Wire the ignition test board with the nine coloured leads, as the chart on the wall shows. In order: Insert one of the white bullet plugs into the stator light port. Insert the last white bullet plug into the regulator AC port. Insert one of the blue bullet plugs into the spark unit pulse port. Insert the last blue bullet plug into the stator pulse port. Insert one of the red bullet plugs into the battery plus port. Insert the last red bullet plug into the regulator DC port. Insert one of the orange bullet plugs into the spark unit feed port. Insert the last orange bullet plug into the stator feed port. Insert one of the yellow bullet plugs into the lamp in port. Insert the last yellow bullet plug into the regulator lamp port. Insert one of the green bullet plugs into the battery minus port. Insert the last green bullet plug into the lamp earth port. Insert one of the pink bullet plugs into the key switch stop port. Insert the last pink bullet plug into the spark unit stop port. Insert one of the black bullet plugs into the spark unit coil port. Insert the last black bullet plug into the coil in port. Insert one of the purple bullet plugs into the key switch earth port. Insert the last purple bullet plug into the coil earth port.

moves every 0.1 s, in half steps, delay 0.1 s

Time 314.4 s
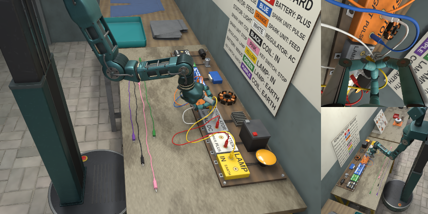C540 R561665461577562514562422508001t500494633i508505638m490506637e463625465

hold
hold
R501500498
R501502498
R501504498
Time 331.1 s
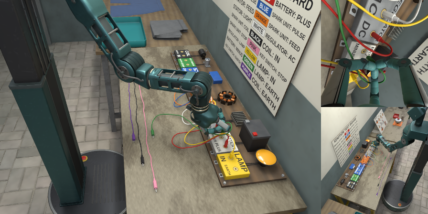C540 R567664423571569511569428511001t500494633i509505637m491505637e479614448

R502508501504498498500
R502510501
R500510500
R500510500
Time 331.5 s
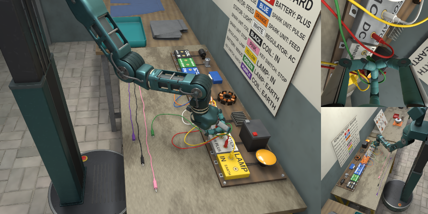C540 R567665423572568513568427510001t500494633i509505637m491505637e479614448

R500510500
R498512499
R498512499
R497514501501502503500
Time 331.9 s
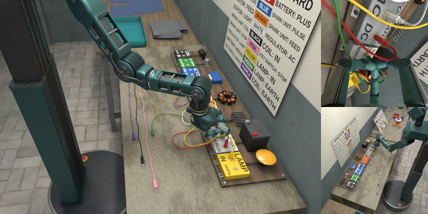C540 R567667423572568512567427510001t500495633i509505637m491505637e479614447

R497516501
R499516502501500503500
hold
hold
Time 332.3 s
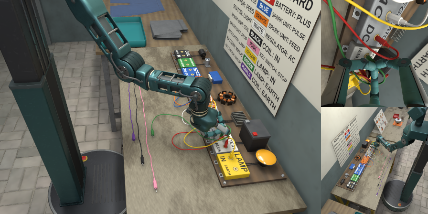C540 R567668424572568512568427510001t500495633i509505637m491505637e479614447

R498510499
hold
R497514501
R497518501501500503500
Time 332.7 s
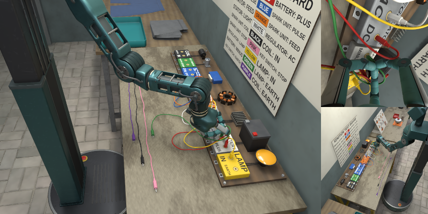C540 R567668423572568512568427510001t500495633i509505637m491505637e479614447

R495524501501500505500
R495526501
R495526501
R499520502
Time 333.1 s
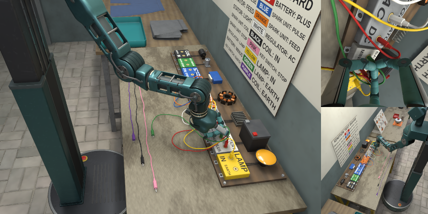C540 R567670423571569513568427510001t500495633i509505637m491505637e479614447

R500510500499500502500
R503502499500500500500
R503502499501500498500
hold
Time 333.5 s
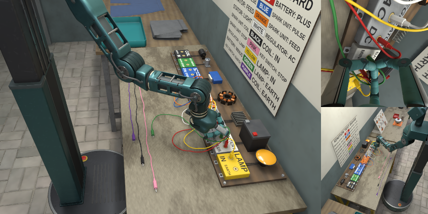C540 R567670423572568512568427510001t500495633i509505637m491505637e479614447

Rt500508495i482490484m518490484
hold
hold
R502502501t500503498i488493489m512493489
Rt500493501i499499495m501499495
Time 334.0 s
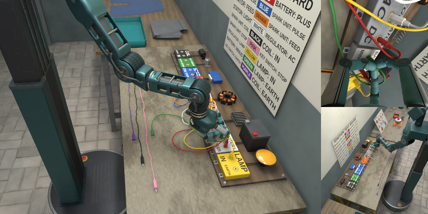C540 R567670423572568512568427510001t500495633i509505637m491505637e479614447

Rt500486504i507504499m493504499
Rt500485505i509505500m492505500
R500500500t500488504i509505501m491505501
Rt500496501i507504501m493504502
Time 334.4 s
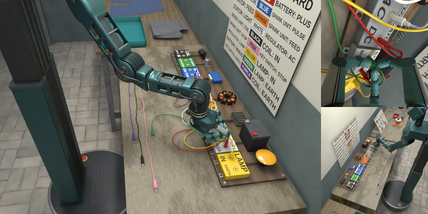C540 R567669424572568512567427510020t500481637i516509636m485509636e479614448

Rt500498500m494503501
R498500499
R483486497m497502501
R466468495496498502500i499499500
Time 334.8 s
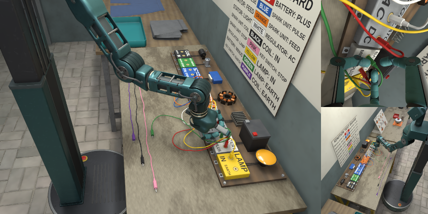C540 R566669424572568512568427510028t500480636i520512637m481511636e477615448

R454454497489488507500i497499500m499501501
R450450504481480512500t500501500m501499500
R452452507478476515500m503498500
R456456512473474515500
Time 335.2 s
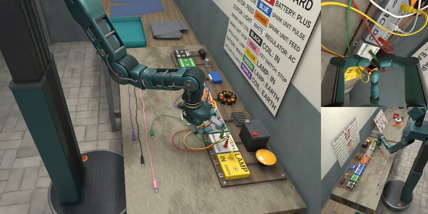C540 R556659423565575512571434525026t500480637i518510637m481511637e473618450

R463460513471472511500
R463466516471472506500
R463470516470472504500
R463474516470472504500
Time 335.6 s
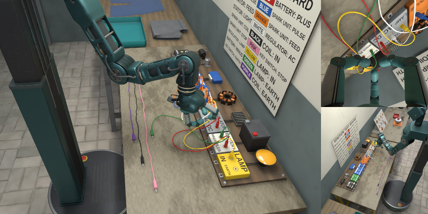C540 R548652426559580508567446551024t500480637i517510637m482510637e469621455

R463478516469474505500
R461484517470474508500
R458492517472476512500
R458496517472476516500
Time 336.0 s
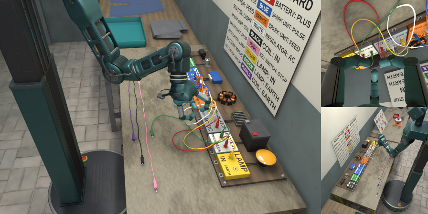C540 R539648429553585501558463573024t500480637i517510637m482510637e464625460

R459500520473478519500
R459504520474480522500
R457510519474480525500
R457510519474480525500
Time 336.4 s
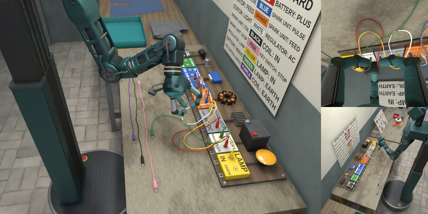C540 R530649433541591491549486586024t500480637i517510637m482510637e459627465

R454510520476480526500
R453510522476482526500
R452512523475482527500
R452514523476482526500
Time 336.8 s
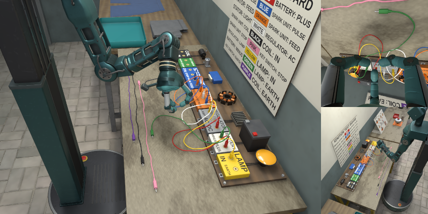C540 R520652437525595479538510592024t500480637i517510637m482510637e453629469

R453516522476480526500
R451520521474480525500
R451524521475478523500
R451528521475476520500
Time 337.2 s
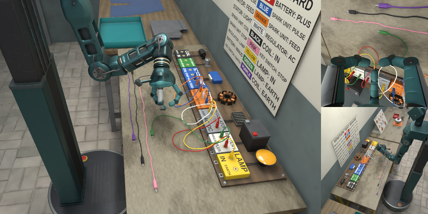C540 R510655441513593465521532593024t500480637i517510637m482510637e444630471

R454532520476474518500
R455538518477474517500
R463544513477474517500
R469550505477476517500
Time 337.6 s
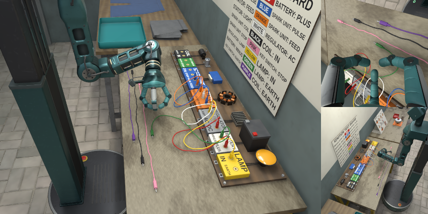C540 R501663444509587451498549587024t500480637i517510637m482510637e432631470

R480558498483482513500
R488560493491488508500
R495540493496494502500
hold
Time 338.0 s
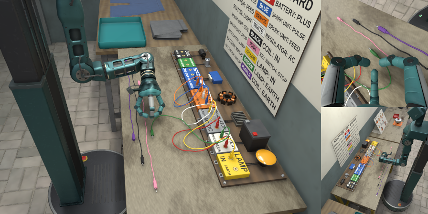C540 R498673443509583445487556582024t500480637i517510637m482510637e428631469

R500502500500500500500
hold
hold
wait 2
R502512488500504500500
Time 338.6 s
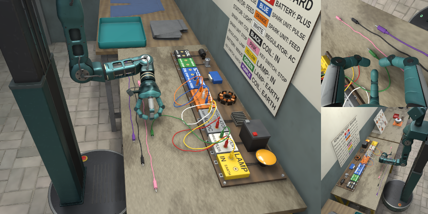C540 R498673443509583445487556582024t500480637i517510637m482510637e428631469

R505528475500508500500
R506538469500510500500
R506542473500508500500
R504536481
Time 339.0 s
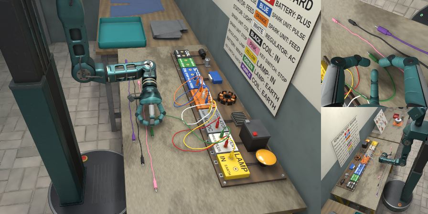C540 R499680438505583444492556582024t500480637i517510637m482510637e431631470

R500528491501502498500
R499516497
hold
hold
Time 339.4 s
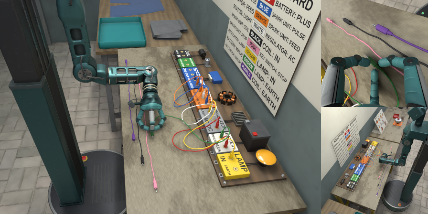C540 R499684437506583444493556583023t500480637i517510636m483510637e431631470

Rt500502500i498499501m503499500
Rt500504500i496498501m504497500
Rt500504500
Rt500504500i496498500m504497500
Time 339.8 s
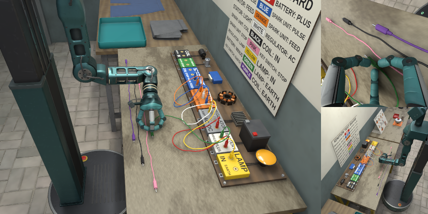C540 R499684437505583445493556583016t500484637i514508636m486508637e431631470

Rt500504500i496498500m504497500
Rt500504500i496498500m504497500
Rt500504500i496498501m504497500
Rt500499500i496498501m500500499
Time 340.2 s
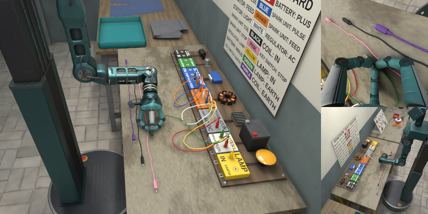C540 R499684437506583445493556583008t500487637i511506637m489506637e431631470

Rt500503498i495497497m505497496
Rt500504498i495497496m506497496
R501502498m507496496
R501494498t500504498i494497495m507496495
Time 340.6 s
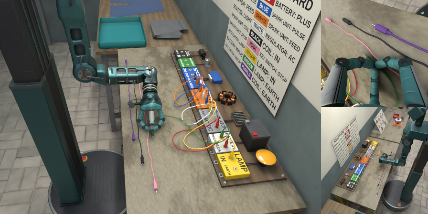C540 R499684437506583445493556583006t500489635i510506637m489506637e431631470

R501486498m508495494
R501476498t500503498i493496494m509495494
R500472500t500503498i492495493m509495493
R499468502i491495493m510494493
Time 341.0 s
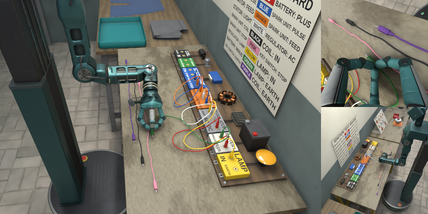C540 R499680437506583445493556583003t500493633i509505637m491505637e431631470

R499468502t500503500i491495493m510494493
R500480500t500503499i490494492m511494492
Ri489494491
Rt500504498i488493491m512493490
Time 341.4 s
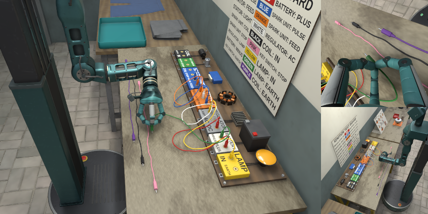C540 R499676437506583445493556583002t500494633i509505637m491505637e430631470

R500500500i487493490m513493490
R500496500t500505497i487492489m514492489
R504476498505506496500t500505497i486492488m515492488
R507454495509514489500t500506496i485491487m515491487
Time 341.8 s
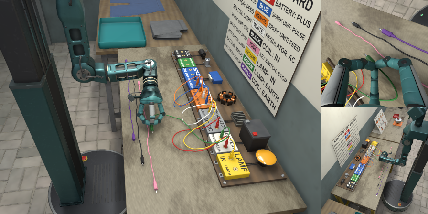C540 R499674437505583445494555583002t500494633i509505637m491505637e430631470

R516442488512520484500m516491487
R521444484515522481500t500506496i484491486m517490486
R528448479517524478500t500507495i483490485m517490485
R532450477517526478500m518490484
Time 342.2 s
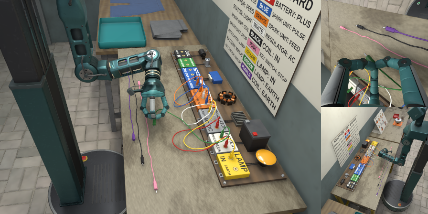C540 R503663434510588453514545588001t500495633i509505637m491505637e435631471

R534456473517526478500t500508495i482490484
R536460472517526478500
R536466472515526478500
R536470472516528479500m519489483
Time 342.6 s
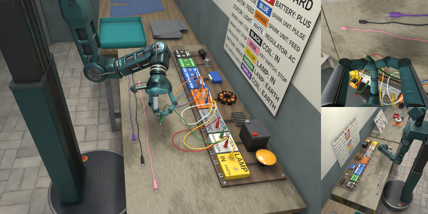C540 R511654429516591462537530588001t500495633i509505637m491505638e446630470

R539476472517526478500
R540478470517524475500
R540482470517524475500
R541484468517524475500
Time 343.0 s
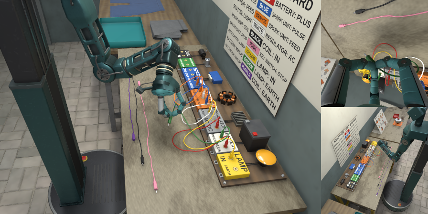C540 R519650423525592470556512582001t500495633i509505638m491505638e456628466

R541488468516522472500
R541492468514522471500
R543492469516522472500
R543492469516522472500
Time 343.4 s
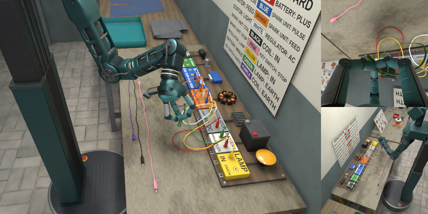C540 R528648416538589475569491572001t500495633i509505638m491505638e462625461

R540494470518522473500
R537494471517522475500
R539492472518524476500
R539494472518524476500
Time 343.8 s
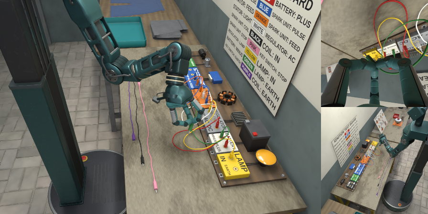C540 R537646410550584478576470558001t500495633i509505638m491505638e467623456

R539494472520524477500
R539494472519524479500
R540492470520526481500
R542492471522526482500
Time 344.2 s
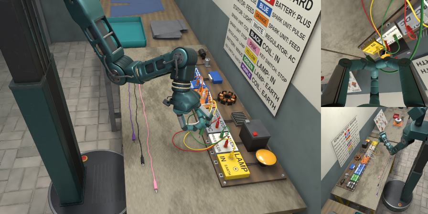C540 R545645404559578480578451539001t500495633i509505638m491505638e472619450

R542494471523528483500
R542494471523528483500
R543496469522526482500
R546500468520526481500
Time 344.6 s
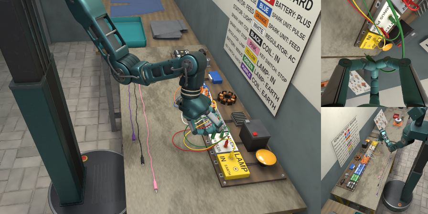C540 R554644398564574480577437514001t500495633i509505638m491505638e478614444

R547506467519526479500
R548508465517526478500
R548514465517526478500
R548520468517524478500
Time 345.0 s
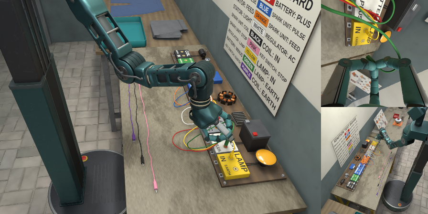C540 R564646391571567476567426492001t500495633i509505638m491505638e481609439

R548530472513518482500
R542536475508514486500
R527526485
hold
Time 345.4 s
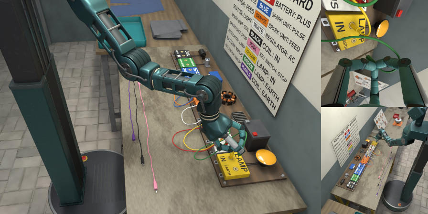C540 R573652386574561473557421479001t500495633i509505638m491505638e485603435

hold
hold
hold
hold
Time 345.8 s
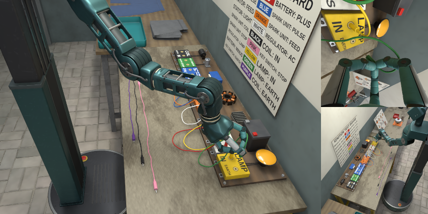C540 R573652386575561473557421480001t500495633i509505638m491505638e485603435

R502502501
hold
hold
R500498500
hold
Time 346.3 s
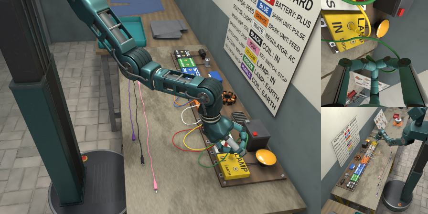C540 R573652386575561473558421480001t500495633i509505638m491505638e485603435

R500500500
R500510500e501510498
R500526500e501526498
R500542500e500540500
R500548500e500544500
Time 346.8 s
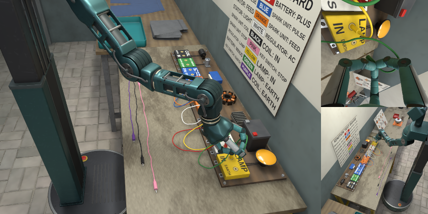C540 R573655386574561473558421480001t500495633i509505638m491505638e485608435

R500546500e500544500
R500534500e500542500
R500518500
hold
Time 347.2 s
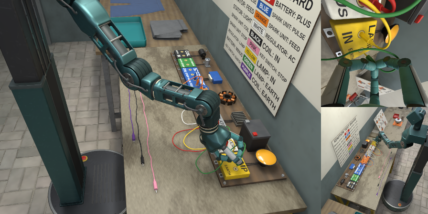C540 R573664386575561473558421480001t500495633i509505638m491505638e485616435

hold
hold
hold
R499502502
R498504503
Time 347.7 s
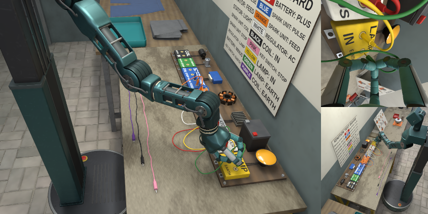C540 R573664386575561473558421480001t500495633i509505638m491505638e485615435

R500508504
R501510503
R500510500
R500510500
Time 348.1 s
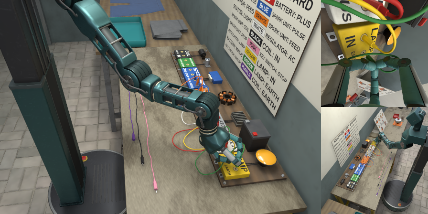C540 R573665386574561473558421480001t500495633i509505638m491505638e485615435

R497512501499500502500
R497512501
R497514501501500503500
R499518502
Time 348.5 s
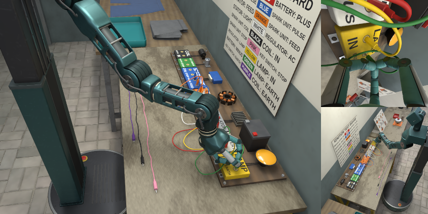C540 R573667386574561473558421481001t500495633i509505638m491505638e486615435

hold
hold
R497510501
hold
